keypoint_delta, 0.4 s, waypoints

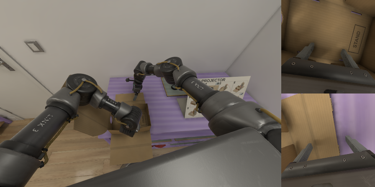R -59 641 532, -28 96 -9, -12 5 99, 110. L -66 654 245, -4 93 37, 99 0 11, 89. Base. Head -15 50. Camera 671, 0 76 65, 100 0 0

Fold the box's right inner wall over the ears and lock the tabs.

R500508501497503535505499467 L500509501504499502496499500 B500500500
